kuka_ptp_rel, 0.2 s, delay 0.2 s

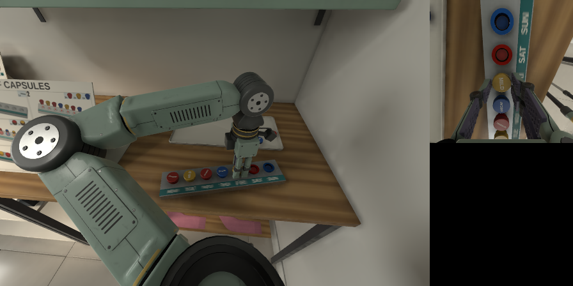R joints -65 106 66 133 62 96 3, 538 -34 853, 0 0 -100, -97 -24 0, 38. Torso joints 514. Base. Head 6 45. Camera 237 9 1247, 71 8 -70, 11 -99 0

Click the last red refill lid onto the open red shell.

PTP_REL {A1 0.10, A2 0.32, A3 -0.56, A4 -0.47, A5 -0.56, A6 0.35, A7 0.10}
GRIP(47.2)
